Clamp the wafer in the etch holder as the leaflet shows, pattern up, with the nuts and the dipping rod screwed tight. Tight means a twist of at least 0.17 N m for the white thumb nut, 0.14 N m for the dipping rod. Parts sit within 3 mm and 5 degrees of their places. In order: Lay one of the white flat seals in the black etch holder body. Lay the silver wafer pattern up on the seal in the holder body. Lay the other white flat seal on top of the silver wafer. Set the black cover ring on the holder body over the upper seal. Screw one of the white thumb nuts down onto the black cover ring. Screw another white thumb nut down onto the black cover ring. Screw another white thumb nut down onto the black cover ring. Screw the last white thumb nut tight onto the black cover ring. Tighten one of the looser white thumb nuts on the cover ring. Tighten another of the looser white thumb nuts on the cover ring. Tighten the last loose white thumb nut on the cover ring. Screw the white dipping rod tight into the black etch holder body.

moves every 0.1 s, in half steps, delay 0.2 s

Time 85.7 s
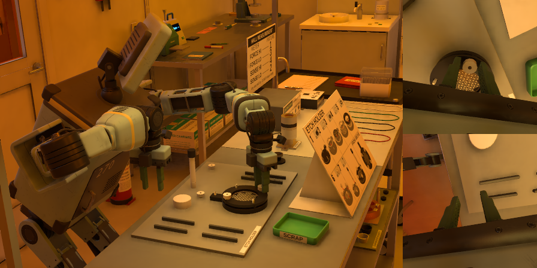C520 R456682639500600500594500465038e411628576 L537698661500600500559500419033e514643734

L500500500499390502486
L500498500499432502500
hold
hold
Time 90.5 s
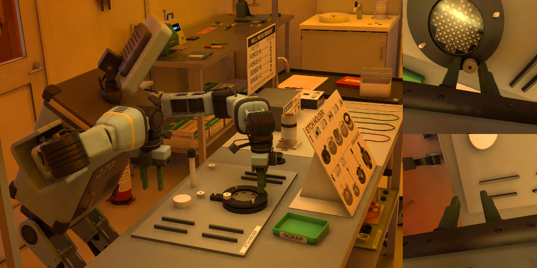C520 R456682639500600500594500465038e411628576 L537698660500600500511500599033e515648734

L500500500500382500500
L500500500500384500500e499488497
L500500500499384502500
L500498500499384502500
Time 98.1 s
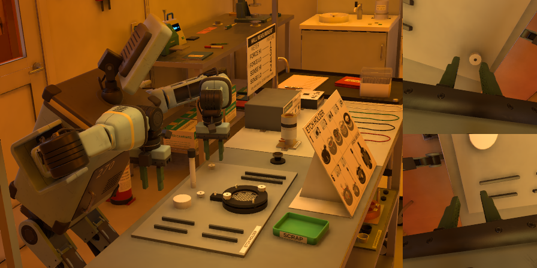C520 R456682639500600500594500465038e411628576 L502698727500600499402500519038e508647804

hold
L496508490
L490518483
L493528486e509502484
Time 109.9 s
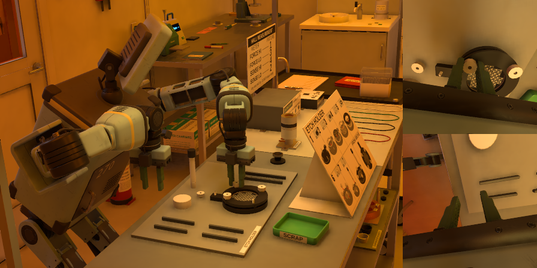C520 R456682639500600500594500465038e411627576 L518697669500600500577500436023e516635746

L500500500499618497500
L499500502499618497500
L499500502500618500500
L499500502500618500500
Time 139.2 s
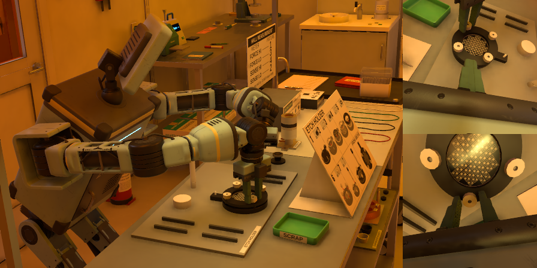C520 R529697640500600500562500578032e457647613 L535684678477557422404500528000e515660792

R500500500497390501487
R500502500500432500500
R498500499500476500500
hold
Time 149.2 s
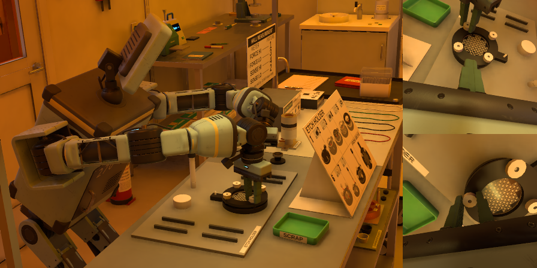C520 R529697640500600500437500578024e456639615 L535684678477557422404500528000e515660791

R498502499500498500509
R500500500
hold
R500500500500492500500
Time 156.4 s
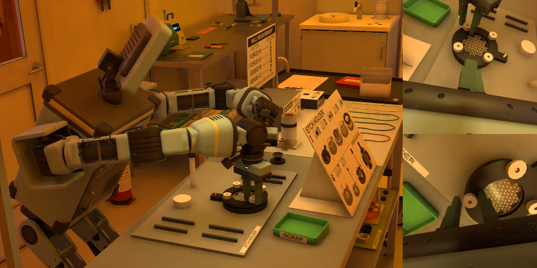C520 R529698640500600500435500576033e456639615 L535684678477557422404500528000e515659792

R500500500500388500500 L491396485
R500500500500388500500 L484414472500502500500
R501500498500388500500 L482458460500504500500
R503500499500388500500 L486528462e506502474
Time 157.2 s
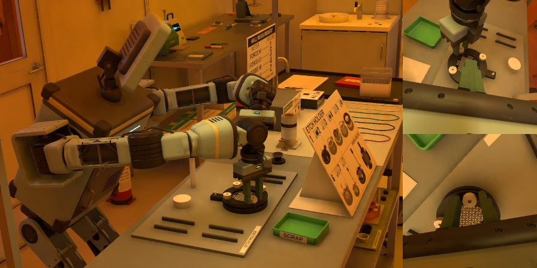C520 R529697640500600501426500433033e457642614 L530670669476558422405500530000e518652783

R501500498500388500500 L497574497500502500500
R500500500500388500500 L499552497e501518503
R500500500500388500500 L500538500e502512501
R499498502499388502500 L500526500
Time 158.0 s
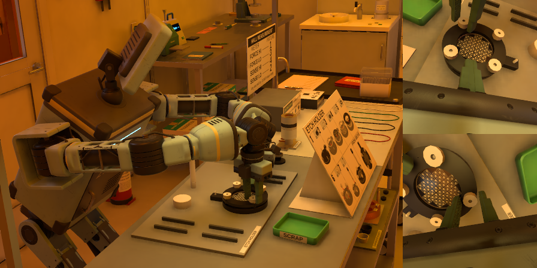C520 R529697641500600500582500443033e457646613 L529697667475556421405501531000e518666783

R502500501500388500500
R502500501499388502500
R500502500499388502500e499496502
R500502500500390500500
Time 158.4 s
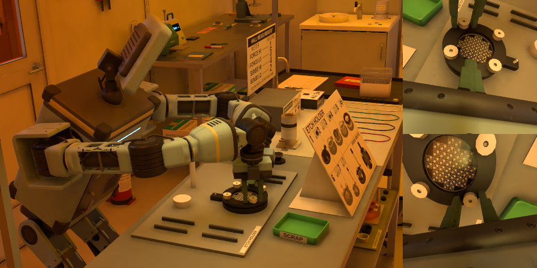C520 R529697640500600500597500523033e457647613 L529697667475556421405501531000e518666783

R501500498500390500500
R501502498500388500500
R503502499500396500500
R502500501500436500500
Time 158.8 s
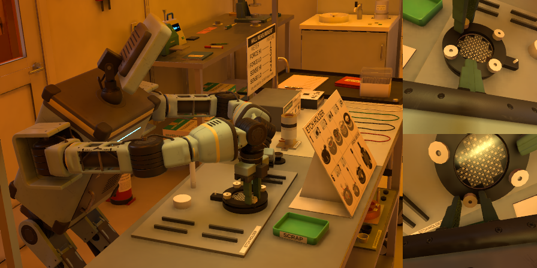C520 R528697640500600500548500588033e457647613 L529697667475556421405501531000e518666783

R502500501500476500500
hold
hold
hold
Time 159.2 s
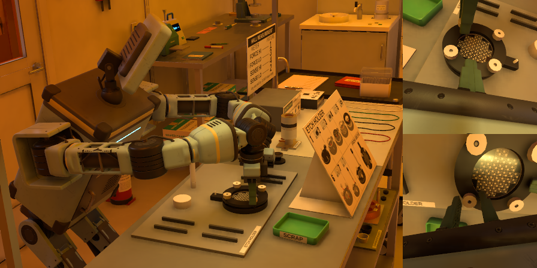C520 R529697640500600500509500600033e457647613 L529697667475556421405501531000e518666783

R500500500500502500467
hold
hold
hold
R502500501500520500500
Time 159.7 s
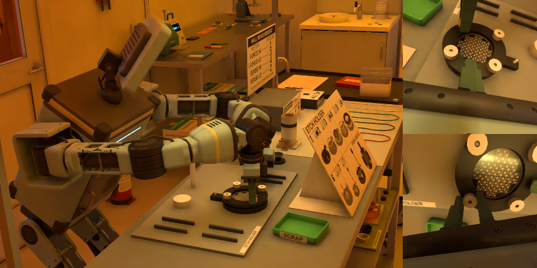C520 R528698640500600500510500599024e457647613 L529697667475556421405501531000e518666783

R502500501500560500500
R502500501500592500500
R502500501500604500500
R503500499500606500500
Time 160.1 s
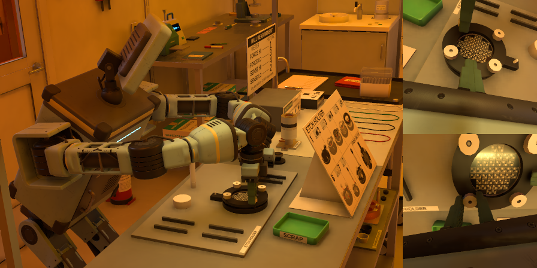C520 R528698640500600500530500595024e457647613 L529697667475556421405501531000e518666783

R503500499500604500500
R503500499500604500500
R501500498500606500500
R501500498500606500500e496492498
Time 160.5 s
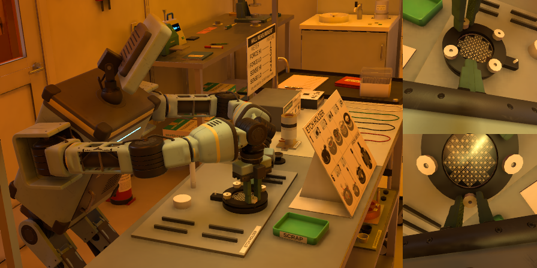C520 R529698641500600500593500537024e457647614 L529697667475556421405501531000e518666783

R501500498501604498500
R501500498501604498500
R501500498500606500500
R499500497500606500500
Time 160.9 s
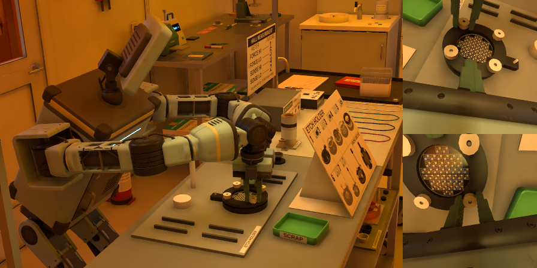C520 R529698641500600500591500460024e457646614 L529697667475556421405500531000e518666783

R499500497500604500500
R499500497500606500500
R501500498500606500500
R501500498500606500500e498490499
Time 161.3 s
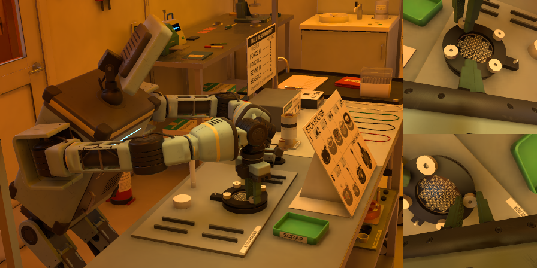C520 R529698640500600500536500407024e457645614 L529697667475556421405500531000e518666783

R500500500500606500500
R500500500500606500500
R500500500501608498500
R500500500501608498500
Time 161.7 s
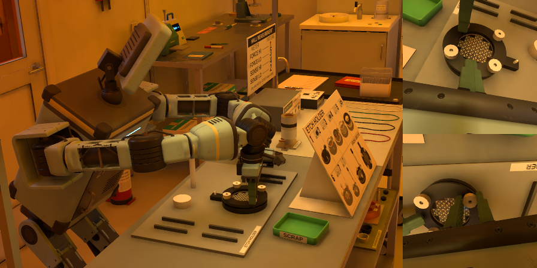C520 R529698640500600500468500405024e457644614 L529697667475556421405501531000e518666783

R502500501502606501500
R502500501502606501500e500490504
R502502501500606500500
R502502501500586500500
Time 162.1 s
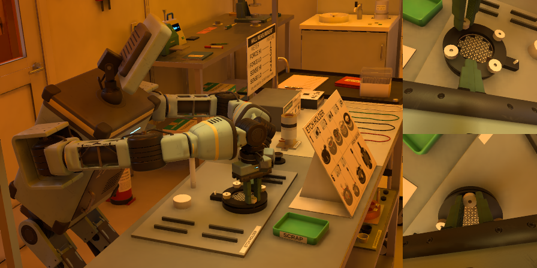C520 R528698640500600500410500457022e457643614 L529697667475556421405501531000e518666783

R502502501500546500500
R502502501500516500500
hold
hold
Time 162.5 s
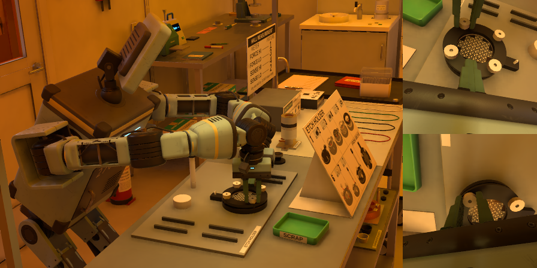C520 R528698640500600500401500514023e456641614 L529697667475556421405501531000e517665783

hold
R502502501500544500500
R502502501500580500500
R503502499500560500500
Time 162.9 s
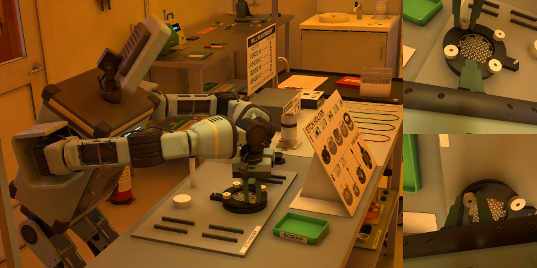C520 R528698640500600500402500518024e456641614 L529697667475556421405501531000e517665783

hold
R503500499500504500500
hold
R503500499500500500512
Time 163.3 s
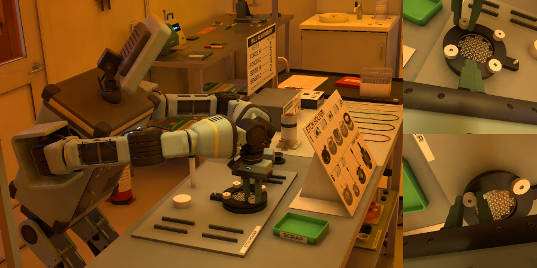C520 R528698640500600500414500551023e456641614 L529697667475556421405501531000e517665783

hold
hold
hold
R500498500
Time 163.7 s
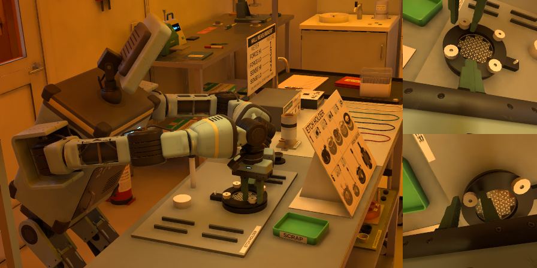C520 R529697640500600500414500551035e456640615 L529697667475556421405501531000e517665783

R499482502500494500500
R497468501500482500500
R497474501500448500500
R497490501500414500500
R499498502500398500500
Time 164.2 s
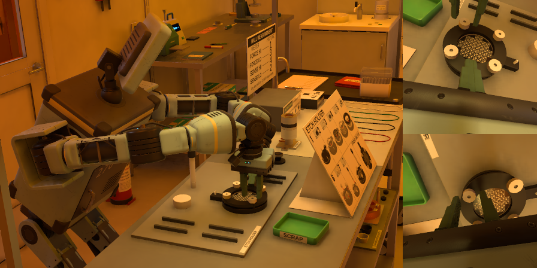C520 R528692641500600500406500534035e456638614 L529697667475556421405501531000e517665783

R500500500499392502500
R497500501499392502500
R497500503500392500500
R497500501500392500500
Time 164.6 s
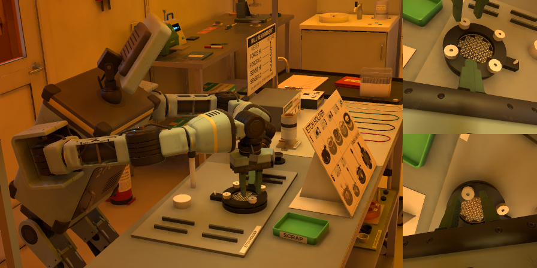C520 R527692641500600500406500465035e456639614 L529697667475556421405501531000e517665783

R497502501499392502500
R497502503499392502500
R497500503500394500500e498500495
R497500501500392500500
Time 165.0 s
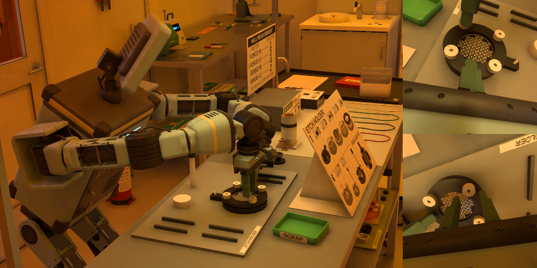C520 R526692641500600500461500408035e456641612 L529697667475556421405501531000e517665783

R497500501500392500500
R497502503502392501500
R494500504500394500500
R491500505499392502500
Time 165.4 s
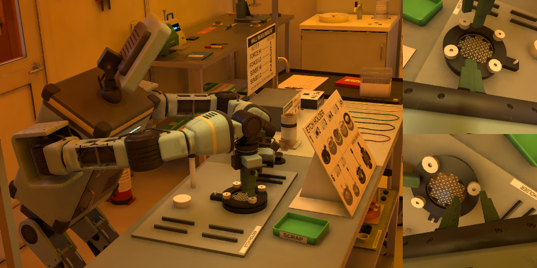C520 R525692642500600500540500408035e455642611 L529697667475556421405501531000e517665783

R488500508499392502500
R486500507500392500500
R486498507500392500500
R484500508500392500500
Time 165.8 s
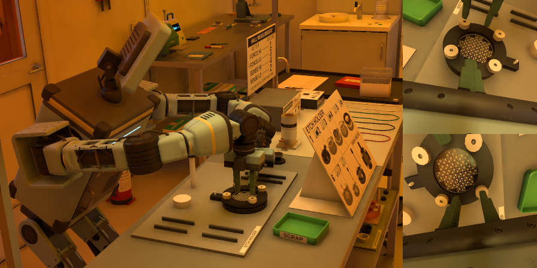C520 R523691643500600500594500466035e455643610 L529697667475556421405501531000e517665783

R483500510499392502500
R481498509499392502500e496498490
R480498511500394500500e494498489
R478498512500394500500e492500488
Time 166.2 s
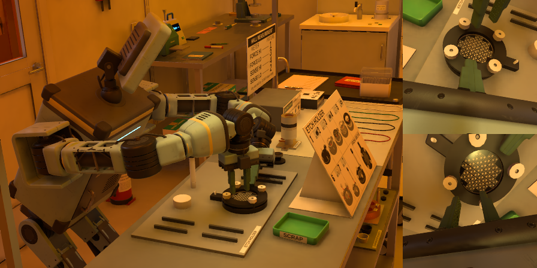C520 R518691646500600500584500555035e453644607 L529697667475556421405501531000e517665783

R478498512499396502500
R480498511499414502500
R488500508500438500500
R494502504500466500500
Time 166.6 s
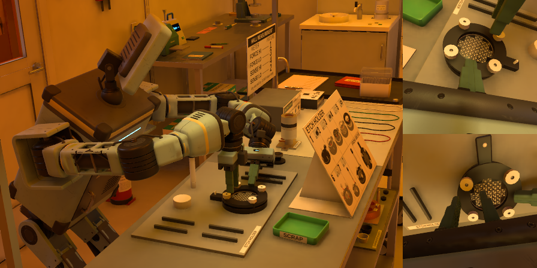C520 R514690648500600500530500595035e452644604 L529697667475556421405501531000e518666783

hold
hold
hold
hold
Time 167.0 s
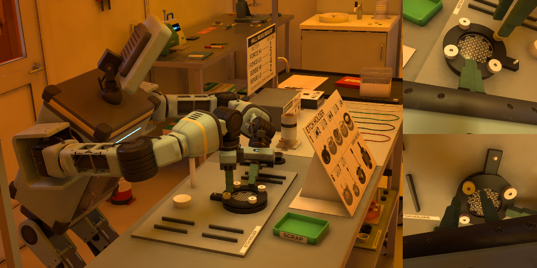C520 R512690649501600500509500600035e451644603 L529697667475556421405501531000e518666783

hold
hold
R503502499
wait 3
R491510501500494500500
R482518501500492500500
R487526501
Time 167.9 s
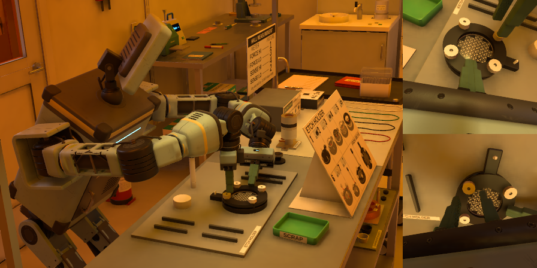C520 R512691649501600500509500600035e451644604 L529697667475556421405501531000e518666783

R498528499
R503522499
R502514501
R500508500
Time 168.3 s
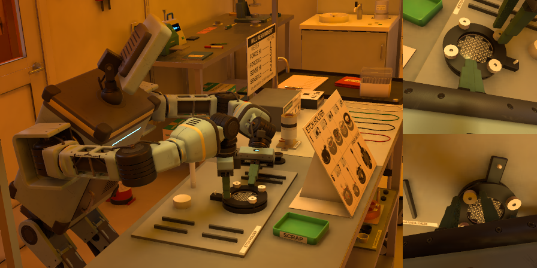C520 R510696649501600500506500600035e450648601 L529697667475556421405501531000e518666783

hold
hold
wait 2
R502500501500498500465
hold
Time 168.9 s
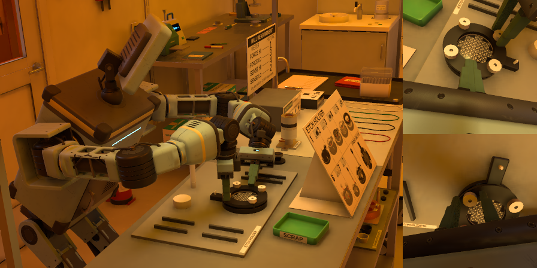C520 R510697649501600500506500600035e450648601 L529697667475556421405501531000e518666783

hold
hold
R503500499502514501500
R503500499502556501500
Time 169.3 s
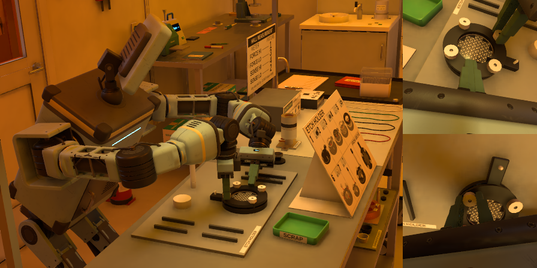C520 R510697649501600500505500600023e450648601 L529697667475556421405501531000e518666783

R503500499500596500500
R503500499500610500500e499486502
R503500499500612500500
R503500499500612500500
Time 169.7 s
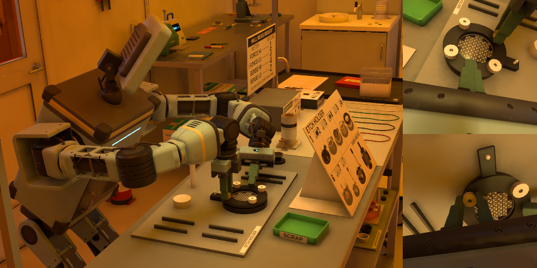C520 R510697649500600500552500585023e450648601 L529697667475556421405501531000e518666783

R503500499500614500500 L499516502
R502500501500614500500
R502500501500612500500
R502500501500612500500e498488499
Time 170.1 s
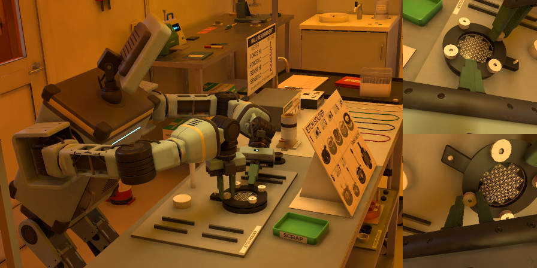C520 R510697649500600500600500506023e450646602 L529697667475556421405501531000e517665783

R503500499501614498500
R503500499501614498500
R503500499501614498500
R503500499500612500500
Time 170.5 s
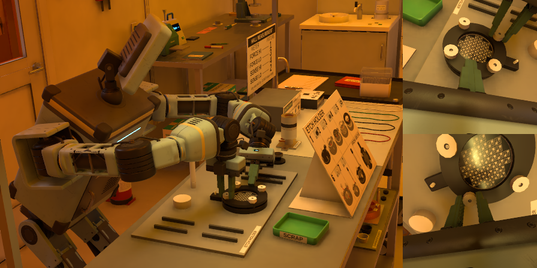C520 R510697649500600500571500429023e450644602 L529697667475556421405501531000e518666783

R503500499500614500500e498482504
R503502499500614500500
R503502499501614498500
R503502499501616498500
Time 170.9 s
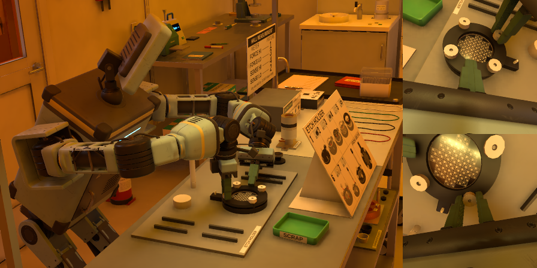C520 R510697649500600500505500400023e450642602 L529697667475556421405501531000e518666783

R503502499500616500500
R503502499500616500500
R500502500500616500500
R500500500500614500500
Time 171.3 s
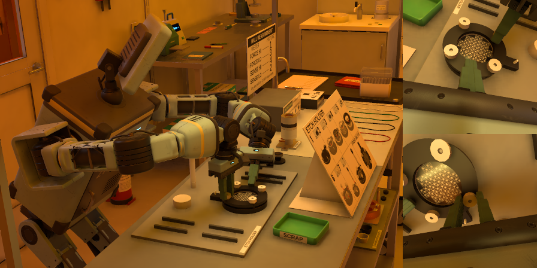C520 R510697649500600500421500438024e449639602 L529697667475556421405501531000e518666783

R502500501500600500500e498480506
R503500499500558500500
R503500499500520500500
hold
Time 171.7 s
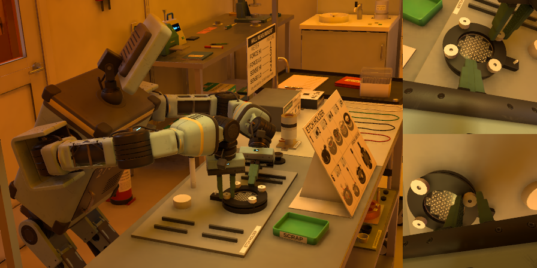C520 R510697649500600500400500500024e449636603 L529697667475556421405501531000e518666783

hold
R503500499500502500511
hold
hold
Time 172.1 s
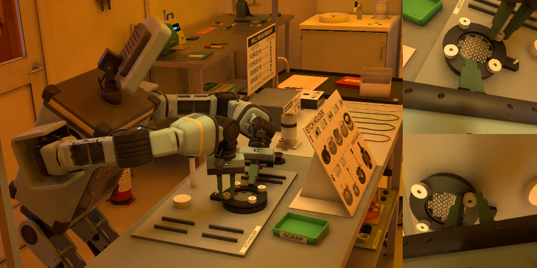C520 R510697649500600500400500501024e449636603 L529697667475556421405501531000e518666783

hold
R500496500
R500476500500494500500
R500458500500476500500
R503462499502438501500
